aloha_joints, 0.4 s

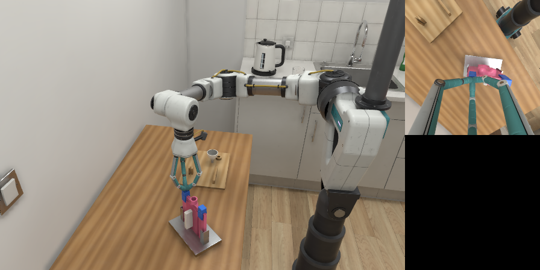R joints 82 21 -77 90 -99 100 138, 497 22 181, 0 0 -100, -33 94 0, 0, tips 0 -6 200, 5 2 200, -5 2 200. Torso joints 428. Base. Camera 332 834 894, 11 -85 -52, -99 -13 0
[1.425, 0.373, -1.342, 1.577, -1.719, 1.741, 2.407, 0.00, 0.000, -0.006, 0.200, 0.005, 0.002, 0.200, -0.005, 0.002, 0.200, 0.428, 0.000, 0.000, 0.000]

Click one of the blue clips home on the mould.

[1.396, 0.374, -1.360, 1.567, -1.746, 1.710, 2.395, 0.03, 0.000, 0.007, 0.195, -0.013, -0.008, 0.192, 0.014, -0.008, 0.192, 0.428, 0.000, 0.000, 0.000]
